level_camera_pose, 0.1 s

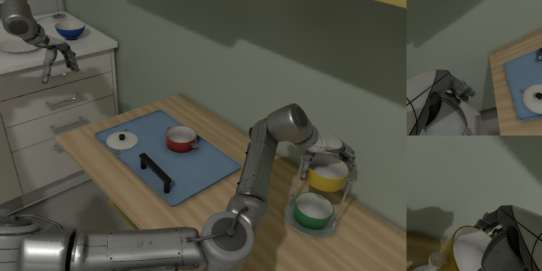R 381 645 818, 23 97 5, 94 -23 23, 104, tips 8 -14 131, 26 112 133, 7 113 134, -12 110 131. L -429 559 1134, 0 100 0, -45 0 -89, 104, tips 9 10 133, 25 -112 135, 6 -113 135, -11 -113 131. Base. Camera 830, 4 56 83, 100 -7 0
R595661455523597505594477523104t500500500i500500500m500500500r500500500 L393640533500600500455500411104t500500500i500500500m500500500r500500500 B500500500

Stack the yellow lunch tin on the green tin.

R595664455523597505594477523095t505532506i499484503m500484501r500485502 L393640534500600500455500411104
